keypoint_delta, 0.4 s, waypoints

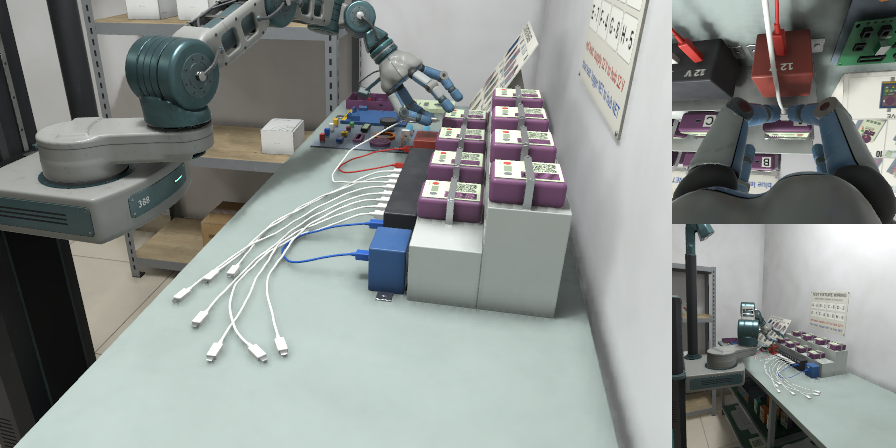R 211 352 1288, 62 75 -25, 75 -46 48, 75, tips 0 -18 156, 18 0 156, 0 76 160, -79 0 161. Base. Camera 1276, 0 44 90, 100 1 0

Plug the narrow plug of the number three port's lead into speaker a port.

R506501498513492508489506493t500512494i478500488m500500500r500500500 B500500500
